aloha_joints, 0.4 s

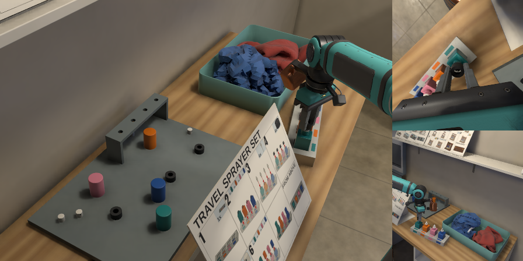R joints 43 -10 116 0 74 -32, 415 -325 121, 0 0 -100, 19 98 0, 28. Base. Camera 78 595 824, 49 -61 -63, -75 -66 5
[0.743, -0.176, 2.026, 0.001, 1.294, -0.551, 0.26, 0.000, 0.000, 0.000]

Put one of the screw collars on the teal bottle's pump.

[0.752, -0.172, 2.041, 0.022, 1.277, -0.526, 0.19, 0.000, 0.000, 0.000]
